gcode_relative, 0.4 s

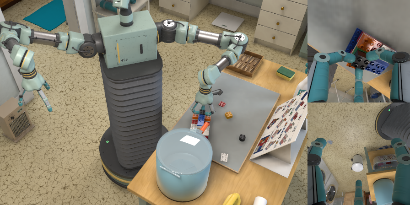R 321 -478 339, 0 0 -100, 0 100 0, 142, tips 0 -82 147, 71 41 147, -71 41 147. L 395 297 82, 7 -3 -100, 85 52 5, 29, tips 0 25 133, 14 -8 132, -23 -13 132. Base. Camera 1474 -262 1426, -66 18 -73, 28 96 -1

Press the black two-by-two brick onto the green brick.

T1 G91 G1 X-0.4 Y-0.2 Z0.1
T2 G91 G1 X0.2 Y-0.1 Z-4.2 A0.0 B0.0 C0.0 S14.5
